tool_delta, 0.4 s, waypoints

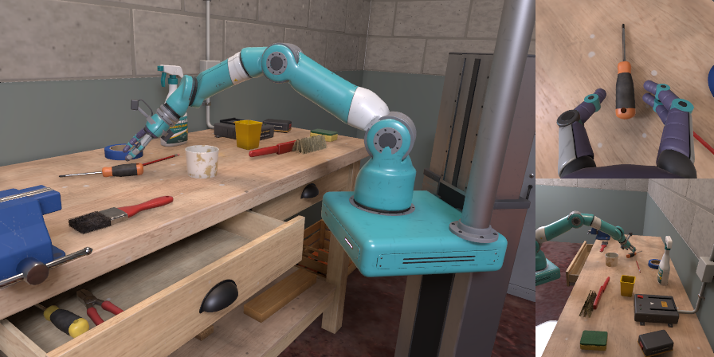R -346 275 1044, -68 71 -21, -29 1 96, 47, tips 0 -32 122, 10 30 123, -10 30 123. Camera 1214, 1 30 95, 100 -4 0

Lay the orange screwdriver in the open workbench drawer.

R480500538500500500501t500500500i500500500m500500500
